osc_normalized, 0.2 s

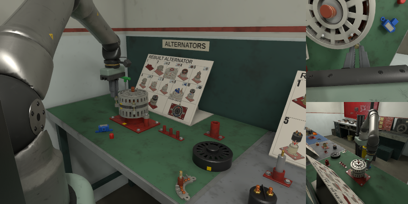R 656 -234 128, 0 0 -100, -66 75 0, 9. Base. Camera -272 -118 404, 90 -29 -32, -31 -95 -1

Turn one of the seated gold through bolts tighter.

[0.002, -0.002, 0.000, 0.002, -0.005, -0.121, 1.00, 0.000, 0.000, 0.000]
